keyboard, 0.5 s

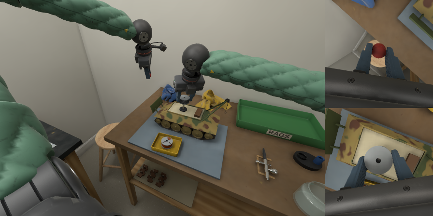R 98 315 546, -5 93 35, 99 0 13, 47. L -72 255 691, 6 94 34, -4 34 -94, 25. Camera 476, 0 56 83, 100 0 0

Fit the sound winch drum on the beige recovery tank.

R> f9 x10 L> x25
